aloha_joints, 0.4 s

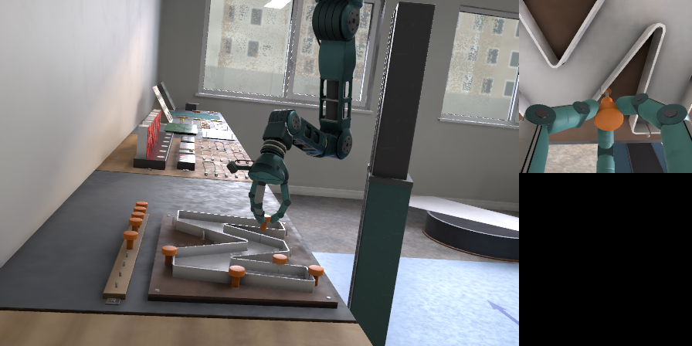R joints -62 -19 129 11 -73 164, 178 222 84, 0 -2 -100, -20 -98 2, 23, tips 0 -16 151, 19 11 151, -19 11 151. Torso joints 808. Base. Camera -10 1415 422, 17 -97 -19, -98 -19 11
[-1.080, -0.331, 2.256, 0.186, -1.275, 2.858, 0.16, 0.000, -0.016, 0.151, 0.019, 0.011, 0.151, -0.019, 0.011, 0.151, 0.808, 0.000, 0.000, 0.000]

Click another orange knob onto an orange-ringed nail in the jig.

[-1.079, -0.337, 2.235, 0.195, -1.252, 2.854, 0.21, 0.000, 0.017, 0.127, -0.025, -0.012, 0.110, 0.025, -0.012, 0.109, 0.808, 0.000, 0.000, 0.000]
